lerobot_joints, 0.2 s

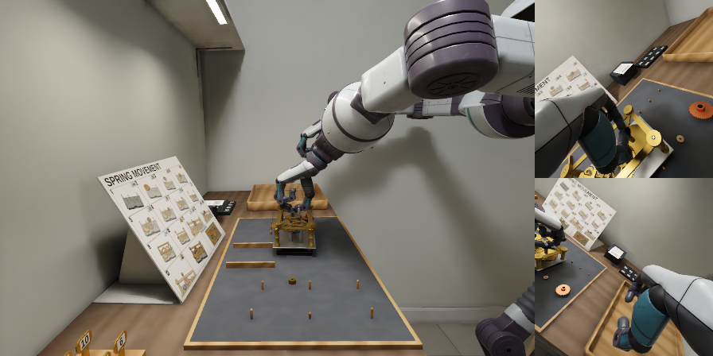R joints 146 88 -115 118 -105 59 -151, 640 -470 214, 0 0 -100, 100 9 0, 19, tips 24 31 133, 25 86 135, 9 54 93. L joints 126 19 -112 102 50 -58 81, 749 -123 90, 7 2 -100, -94 33 -6, 2, tips 25 -41 133, 28 -69 135, 9 -56 80. Torso joints 428. Base. Camera 794 851 357, 3 -99 -16, -100 -2 -3
{"right_j1.pos": 146.2, "right_j2.pos": 87.8, "right_j3.pos": -115.3, "right_j4.pos": 117.7, "right_j5.pos": -104.8, "right_j6.pos": 58.8, "right_j7.pos": -151.1, "right_grip.pos": 16, "right_thumb_x.pos": 24.2, "right_thumb_y.pos": 30.7, "right_thumb_z.pos": 132.8, "right_index_x.pos": 25.4, "right_index_y.pos": 85.6, "right_index_z.pos": 135.0, "right_middle_x.pos": 8.7, "right_middle_y.pos": 54.0, "right_middle_z.pos": 92.6, "left_j1.pos": 125.8, "left_j2.pos": 18.9, "left_j3.pos": -112.0, "left_j4.pos": 102.3, "left_j5.pos": 49.5, "left_j6.pos": -58.2, "left_j7.pos": 81.2, "left_grip.pos": 1, "left_thumb_x.pos": 24.6, "left_thumb_y.pos": -40.6, "left_thumb_z.pos": 132.6, "left_index_x.pos": 27.7, "left_index_y.pos": -69.4, "left_index_z.pos": 134.6, "left_middle_x.pos": 8.6, "left_middle_y.pos": -55.9, "left_middle_z.pos": 79.6, "t1.pos": 427.6, "forward.pos": 0.0, "left.pos": 0.0, "turn_left.pos": 0.0}

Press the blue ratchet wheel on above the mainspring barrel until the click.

{"right_j1.pos": 146.1, "right_j2.pos": 87.5, "right_j3.pos": -115.3, "right_j4.pos": 117.4, "right_j5.pos": -104.7, "right_j6.pos": 58.7, "right_j7.pos": -151.1, "right_grip.pos": 16, "right_thumb_x.pos": 24.3, "right_thumb_y.pos": 30.9, "right_thumb_z.pos": 132.8, "right_index_x.pos": 25.3, "right_index_y.pos": 86.0, "right_index_z.pos": 134.9, "right_middle_x.pos": 8.7, "right_middle_y.pos": 54.0, "right_middle_z.pos": 92.8, "left_j1.pos": 125.4, "left_j2.pos": 18.7, "left_j3.pos": -112.9, "left_j4.pos": 101.9, "left_j5.pos": 48.9, "left_j6.pos": -57.6, "left_j7.pos": 81.8, "left_grip.pos": 0, "left_thumb_x.pos": 25.6, "left_thumb_y.pos": -46.2, "left_thumb_z.pos": 131.6, "left_index_x.pos": 28.7, "left_index_y.pos": -62.9, "left_index_z.pos": 132.6, "left_middle_x.pos": 8.6, "left_middle_y.pos": -55.9, "left_middle_z.pos": 78.5, "t1.pos": 426.9, "forward.pos": 0.0, "left.pos": -0.2, "turn_left.pos": 0.0}
